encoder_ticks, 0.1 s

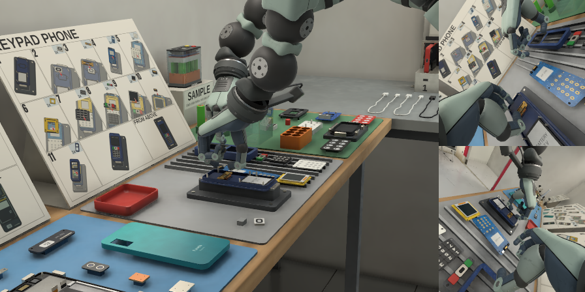R joints 107 24 55 76 31 -45 -107, 531 -75 54, -10 0 -99, -1 100 0, 35, tips 13 7 93, 13 72 94, 5 36 62, -8 33 55. L joints 134 -1 32 120 30 19 11, 480 65 43, 0 1 -100, -99 10 0, 9, tips 14 -24 90, 15 -55 92, 5 -36 63, -8 -34 56. Torso joints 618. Base. Camera 62 909 354, 43 -86 -28, -90 -44 -2
3268,2323,2675,2910,2395,1537,836,35,13,7,93,13,72,94,5,36,62,-8,33,55,3575,2036,2412,3409,2391,2262,2174,9,14,-24,90,15,-55,92,5,-36,63,-8,-34,56,618,0,0,2048

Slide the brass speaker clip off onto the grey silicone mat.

3268,2323,2675,2910,2395,1537,836,35,13,6,93,13,72,94,5,37,62,-8,34,55,3561,1984,2439,3390,2448,2251,2282,9,14,-24,91,15,-55,92,5,-36,63,-8,-34,56,618,0,0,2048
